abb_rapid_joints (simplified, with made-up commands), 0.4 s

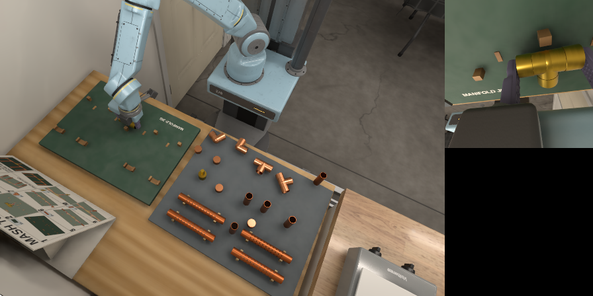R joints 45 41 29 108 -43 46 -9, 511 -201 51, 0 0 -100, 0 -100 0, 63. Torso joints 536. Base. Camera 873 254 883, -45 -17 -88, -46 89 7
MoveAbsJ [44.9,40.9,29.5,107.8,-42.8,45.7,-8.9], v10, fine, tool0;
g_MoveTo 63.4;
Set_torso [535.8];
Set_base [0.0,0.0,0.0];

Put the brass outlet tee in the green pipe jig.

MoveAbsJ [44.3,42.0,28.6,108.0,-43.2,44.1,-7.7], v30, fine, tool0;
g_MoveTo 53.9;
